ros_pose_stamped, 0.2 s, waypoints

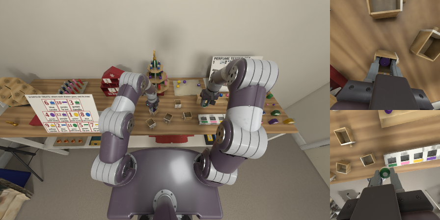R 450 -270 189, 0 0 -100, 1 -100 0, 29. L 508 91 41, -1 0 -100, -73 68 1, 34. Base. Head 0 57. Camera 13 -1 790, 54 0 -84, 0 -100 0
right_pose: {position: {x: 0.4495, y: -0.2695, z: 0.1889}, orientation: {x: 1.000, y: 0.006, z: 0.001, w: 0.001}}
right_gripper: {position: 0.0286}
left_pose: {position: {x: 0.5078, y: 0.0911, z: 0.0412}, orientation: {x: 0.399, y: -0.917, z: -0.004, w: 0.006}}
left_gripper: {position: 0.0338}
base: {forward: 0.0000, left: 0.0000, turn_left: 0.000}
head: {pan: -0.001, tilt: 0.994}

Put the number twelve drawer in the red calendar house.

right_pose: {position: {x: 0.4494, y: -0.2696, z: 0.1890}, orientation: {x: 1.000, y: 0.006, z: 0.001, w: 0.001}}
right_gripper: {position: 0.0000}
left_pose: {position: {x: 0.5077, y: 0.0907, z: 0.0473}, orientation: {x: 0.405, y: -0.914, z: -0.003, w: 0.005}}
left_gripper: {position: 0.0397}
base: {forward: 0.0001, left: 0.0000, turn_left: 0.000}
